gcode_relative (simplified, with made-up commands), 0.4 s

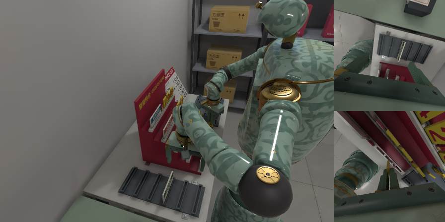R 294 -41 135, 0 -1 -100, 90 -43 0, 5. L 294 367 246, 0 0 -100, 100 7 0, 110. Base. Camera 138 834 824, 35 -74 -58, -91 -40 -3

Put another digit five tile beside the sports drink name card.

T1 G91 G1 X-1.1 Y45.6 Z-4.3 A0.2 B-0.2 C25.4 S0.1
T2 G91 G1 X0.0 Y0.0 Z0.0 A0.0 B0.0 C0.0 S110.0
